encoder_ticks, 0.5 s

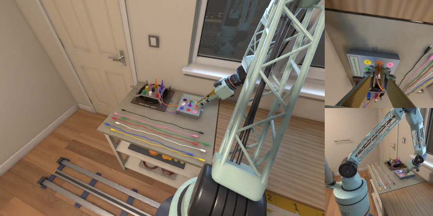R joints 61 43 119 59 42 -150, 507 -458 890, 45 36 -82, -60 80 3, 10. Torso joints 128. Base. Camera 49 166 1560, 60 -38 -71, -54 -84 0
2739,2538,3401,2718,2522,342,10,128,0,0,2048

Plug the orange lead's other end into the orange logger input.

2739,2552,3401,2734,2513,323,0,128,0,0,2048
